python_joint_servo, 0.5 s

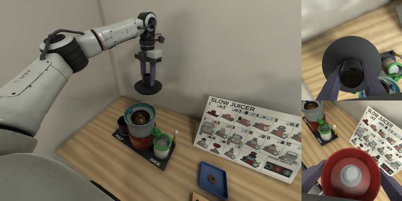R joints 94 97 -41 136 -54 90 -170, 296 -275 409, 44 37 -82, 64 -77 0, 123. L joints 106 32 -93 58 -82 102 12, 585 278 314, 1 0 -100, -24 -97 0, 46. Torso joints 364. Base. Camera 147 39 585, 70 35 -62, 45 -89 0
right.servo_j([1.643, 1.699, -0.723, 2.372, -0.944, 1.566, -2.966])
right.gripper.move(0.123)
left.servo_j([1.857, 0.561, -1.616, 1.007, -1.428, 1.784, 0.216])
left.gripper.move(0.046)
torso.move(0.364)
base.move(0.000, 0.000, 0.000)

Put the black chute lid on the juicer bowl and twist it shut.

right.servo_j([1.643, 1.702, -0.723, 2.374, -0.944, 1.564, -2.966])
right.gripper.move(0.113)
left.servo_j([1.931, 0.824, -1.594, 1.650, -1.304, 1.790, 0.845])
left.gripper.move(0.035)
